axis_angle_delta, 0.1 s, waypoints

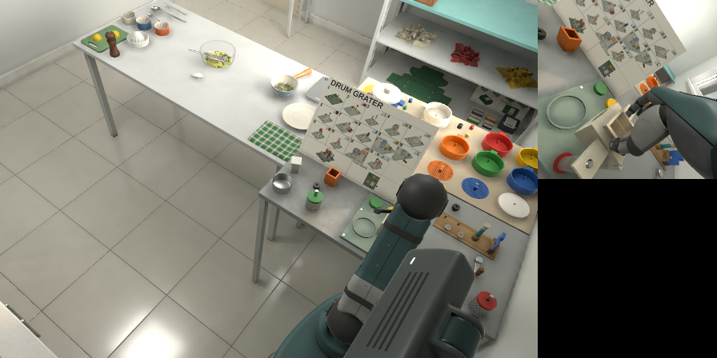R 183 -496 1007, -11 -5 -99, 38 -93 0, 31, tips 16 15 124, 16 77 125, 6 45 62. Base. Camera 3 425 2150, 41 -48 -78, -69 -72 7

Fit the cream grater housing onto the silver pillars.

position: 0.0 0.0 -1.1; rotation: 0.08 -0.53 -0.85 0.8; gripper: 1.6; thumb: 0.2 2.3 -0.4; index: 0.2 -2.1 -0.5; middle: 0.0 0.0 0.0
base: 0.0 0.0 0.0
